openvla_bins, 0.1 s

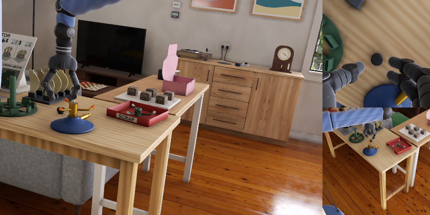R -411 -44 1332, -13 96 25, 95 5 29, 44, tips 0 -34 176, 15 33 178, -15 33 178. Base. Camera 431, 12 -96 -26

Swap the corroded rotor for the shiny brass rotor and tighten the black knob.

127 129 129 128 128 128 74 128 128 128 128 128 128 128 128 128 128 128 128
